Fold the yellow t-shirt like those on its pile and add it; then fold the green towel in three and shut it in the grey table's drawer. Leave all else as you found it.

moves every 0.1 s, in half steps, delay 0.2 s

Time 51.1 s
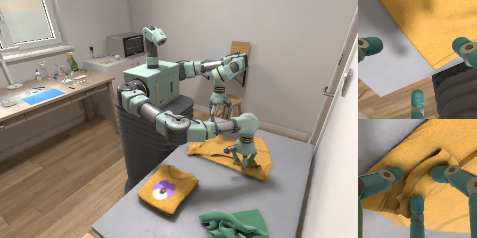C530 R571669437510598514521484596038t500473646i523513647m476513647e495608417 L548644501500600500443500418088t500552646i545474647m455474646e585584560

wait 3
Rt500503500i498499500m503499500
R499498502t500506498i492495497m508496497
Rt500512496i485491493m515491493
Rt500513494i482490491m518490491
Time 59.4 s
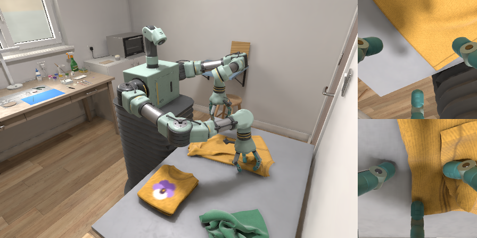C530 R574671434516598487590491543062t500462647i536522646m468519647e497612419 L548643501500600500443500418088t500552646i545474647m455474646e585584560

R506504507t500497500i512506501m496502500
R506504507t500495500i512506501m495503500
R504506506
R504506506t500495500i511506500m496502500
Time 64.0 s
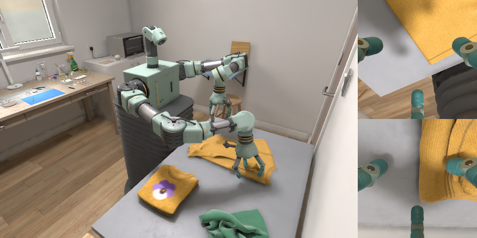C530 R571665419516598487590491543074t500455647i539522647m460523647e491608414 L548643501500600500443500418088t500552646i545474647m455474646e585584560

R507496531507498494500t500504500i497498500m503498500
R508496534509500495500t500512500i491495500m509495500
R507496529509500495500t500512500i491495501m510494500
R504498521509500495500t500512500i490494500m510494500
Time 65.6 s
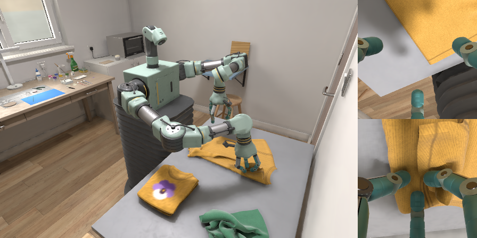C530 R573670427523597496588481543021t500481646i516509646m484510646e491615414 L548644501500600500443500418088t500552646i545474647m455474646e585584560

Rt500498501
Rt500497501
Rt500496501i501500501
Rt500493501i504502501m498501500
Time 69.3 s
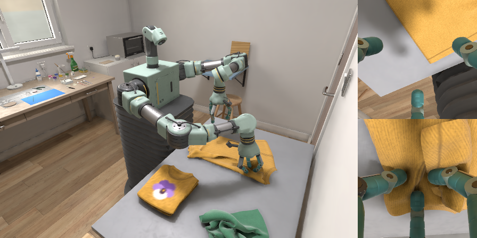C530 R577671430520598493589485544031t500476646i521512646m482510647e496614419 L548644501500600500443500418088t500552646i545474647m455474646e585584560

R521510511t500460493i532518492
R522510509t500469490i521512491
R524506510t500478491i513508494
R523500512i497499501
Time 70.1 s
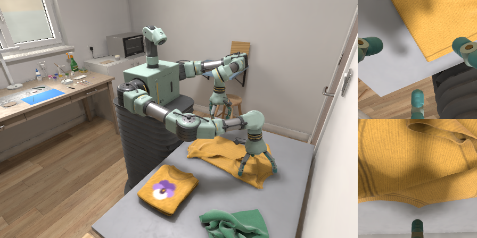C530 R586671433518598490589488543142t500405639i573543644m433539647e505612428 L549644501500600500443500418088t500552646i545474647m455474646e585584560

R497498501500500500500t500517508i490494504m509495503
Rt500516507i490494504m510494503
Ri493496502
Rm503498500
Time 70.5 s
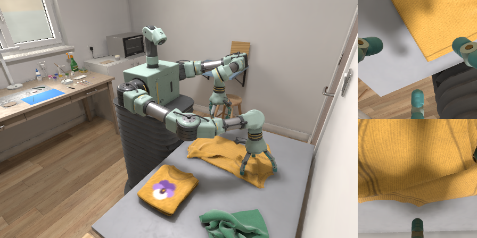C530 R586670434518598490589488543140t500415644i565538648m436537648e505612428 L548643501500600500443500418088t500552646i545474647m455474646e585584560

Ri500500499m499500500
Rt500505501i502501499m497501499
Rt500504500m497502499
Ri502501499
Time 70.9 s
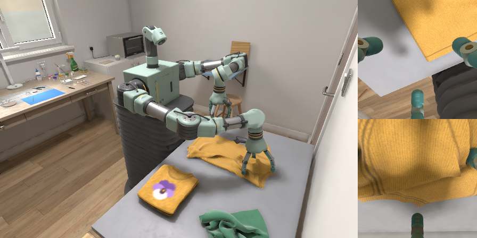C530 R586670434517598489589489543126t500422648i559534649m442533649e506611429 L548644501500600500443500418088t500552646i545474647m455474646e585584560

Rm498501498
R499496502i502501499
R500484504t500502501i504502499m496502499
R500472504t500498500i507504498m492505499
R500464506t500496500i508504499m492505500
R496462505t500495499i507504499m494504499
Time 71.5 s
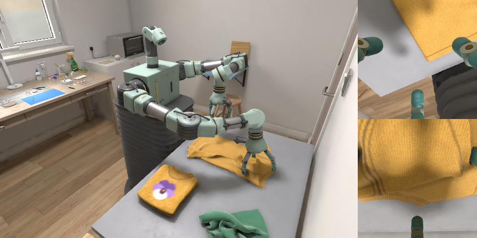C530 R586670434517598490589489543130t500424647i562536648m438535647e506611428 L548644501500600500443500418088t500552646i545474647m455474646e585584560

R494464504t500497500m497502500
R490466502500494500500t500502500i498499500m502499500
R481470503498484504500
R466470503500474506500t500506500i496498500m504498500
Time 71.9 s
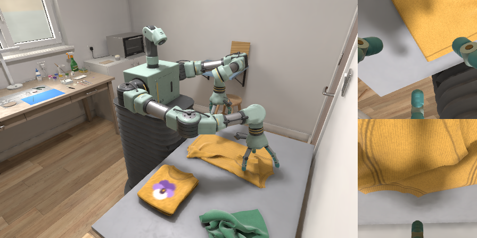C530 R586664435518598490589488543142t500418646i571541646m429541647e506608428 L549644501500600500443500418088t500552646i545474647m455474646e585584560

R447472502499470508500t500502501i497499501m502499501
R426472501499468508500t500509502i488493503m511493503
R408472503499466508500t500503500i497498500m503498500
R394474503499466508500i499499499
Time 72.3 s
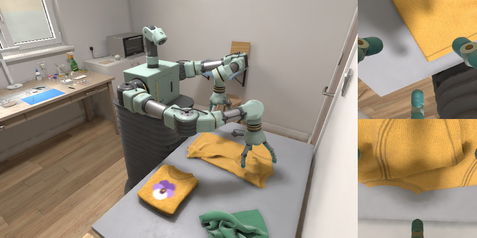C530 R582660435517598492584490554138t500423647i567539647m433539647e503604424 L549644501500600500443500418088t500552646i545474647m455474646e585584560

R385476506501466509500t500500499i501500498m499501498
R380478508500468511500t500502499i499499499m501499499
R375478508500468511500t500503499i497499499m503499499
R375480513500468511500t500504500i496498500m503498500
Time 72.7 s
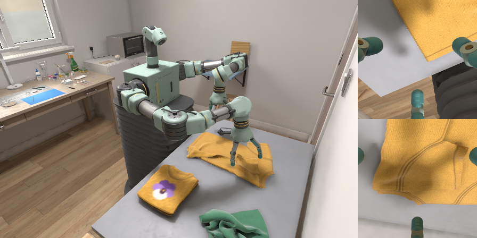C530 R565655436514599494572494570128t500427647i562536647m437536647e491601413 L548644501500600500443500418088t500552646i545474647m455474646e585584560

R378484516499466508500t500504500i496498500m504498500
R387486520499466508500t500510500i496497500m504498500
R399490525500466511500i496498500m504498500
R410494527500468511500t500508500i491495500m509495500
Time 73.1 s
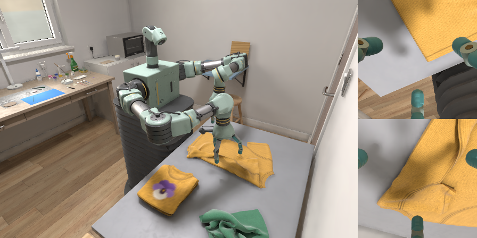C530 R544652437510599495557498582119t500432647i558534647m441534647e478598404 L548644501500600500443500418088t500552646i545474647m455474646e585584560

R421498532501466509500t500506500i491495500m509494500
R430502533501466507500t500505500i490494500m510494500
R434506533502466505500t500505500i496498500m508495500
R437510532502466505500t500506500i492495500m508495500
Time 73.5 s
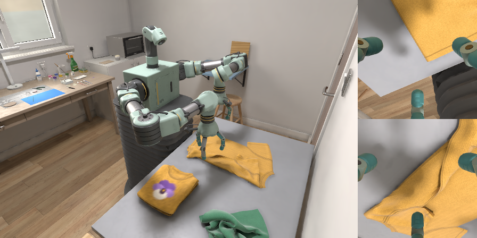C530 R528652441506600496540501592100t500442647i550529647m450529647e469596400 L548644501500600500443500418088t500552646i545474647m455474646e585584560

R439514533502464505500t500507500i496497500m504498500
R440518534502464505500t500507500i490494500m509495500
R442522534502464505500t500511500i490495500m509495500
R444526535502466505500t500512500i489494500m510494500
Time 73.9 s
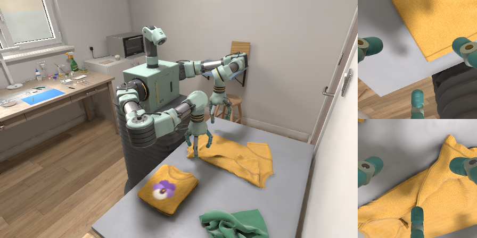C530 R517653447504600498520501598082t500450647i542524647m458524647e465597399 L548644501500600500443500418088t500552646i545474647m455474646e585584560

R446528536502466505500t500512500i491495500m509495500
R455526531502470505500t500505500i495497500m505497500
R471516518t500505500i497498500m504498500
Rt500505499i494496498m506497498
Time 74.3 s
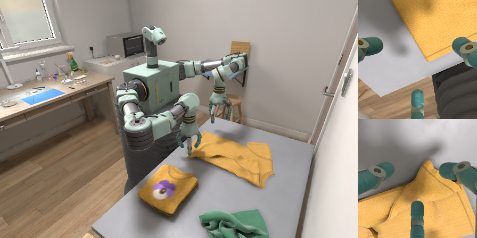C530 R507658452501600500499501600056t500463647i531518647m469518647e463599398 L548644501500600500443500418088t500552646i545474647m455474646e585584560

Rt500502500i499499500m501499500
R499498502t500501500
hold
Ri501501500
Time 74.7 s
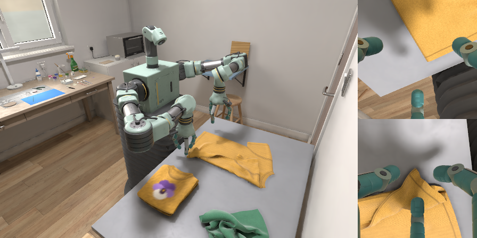C530 R504660454500600500491500600045t500469646i526515646m474515646e463601398 L548644501500600500443500418088t500552646i545474647m455474646e585584560

hold
R501498503
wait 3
R501506509501512498500m501500500
R501516513501524498500
R504524517503534497500t500504499i495497498m506497498
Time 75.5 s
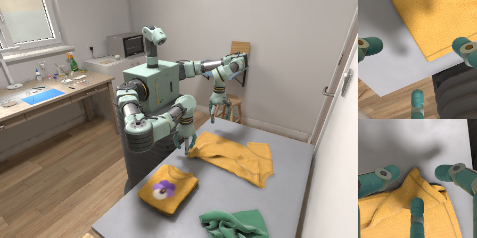C530 R504660455500600500491500600047t500469646i527516646m473515647e463601398 L548644501500600500443500418088t500552646i545474647m455474646e585584560

R505524515503536497500t500502500i498499500m501499500
R503522514505536498500t500503499i497498499m504498499
R502522512504536500500t500500501i501500501m499501501
R501520509504536500500
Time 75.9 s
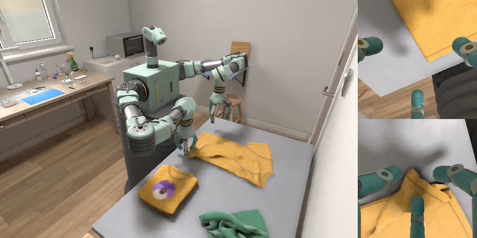C530 R505663456501600501504499600042t500471646i525515646m476514646e464606398 L548644501500600500443500418088t500552646i545474647m455474646e585584560

R501520507503534499500
R500518504501524498500
R498516504501514498500
R499516502
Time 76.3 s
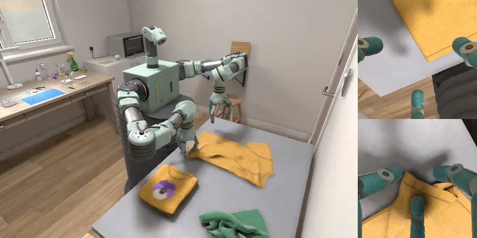C530 R505668458502600504528496596042t500471647i526514646m476514647e464611399 L548644501500600500443500418088t500552646i545474647m455474646e585584560

R497516501
R497514501
R497514501
R499512502
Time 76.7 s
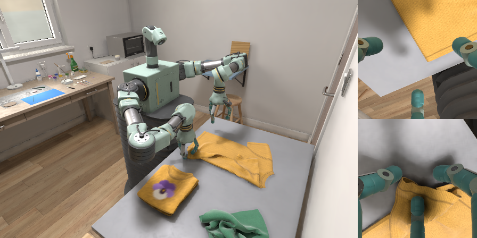C530 R505671458503600504534495594042t500471647i526514646m475515647e463614399 L548644501500600500443500418088t500552646i545474647m455474646e585584560

R499512502
hold
hold
Rm499499500
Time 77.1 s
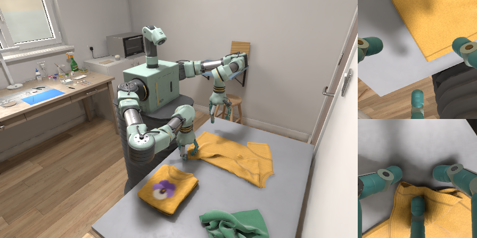C530 R505673458503600504534495594042t500471647i526514646m475515646e463615399 L548643501500600500443500418088t500552646i545474647m455474646e585584560

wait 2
R501510503t500501500i498499500m501498500
R505510504t500507498i490495497m509494497
R507510503t500515494i481489491m518489492
R507508505t500517493i480488489m520488490
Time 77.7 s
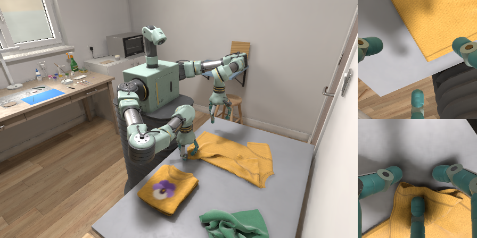C530 R505673458503600503534496594040t500472646i525514646m476515646e463615399 L548644501500600500443500418088t500552646i545474647m455474646e585584560

R505506504t500519491i478487486m521487487
R505500504t500515494i483491490m517490490
Ri485493492
R504496502t500512495i485493491m516492491
